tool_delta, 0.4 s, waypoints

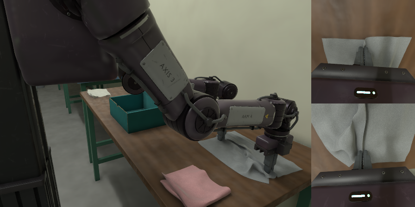R 371 432 586, 0 100 -1, 92 0 39, 2. L 279 433 802, 1 100 0, 92 0 39, 2. Base. Camera 446, 0 33 94, 100 0 0

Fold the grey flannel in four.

R501503473495501498498 L502499472496501498498
